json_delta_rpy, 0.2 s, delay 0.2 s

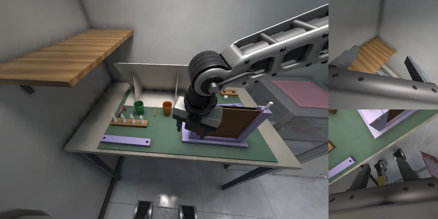R 321 -63 207, 7 -4 -100, -33 -94 1, 63. L 532 209 741, 73 50 -45, 57 -82 0, 110. Base. Head 5 46. Camera 120 7 511, 69 6 -72, 8 -100 0

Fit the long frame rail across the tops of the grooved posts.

{"right": {"position": {"x": 1.3, "y": 30.0, "z": -20.9}, "rotation": {"roll": 0.2, "pitch": -1.3, "yaw": 14.3}}}
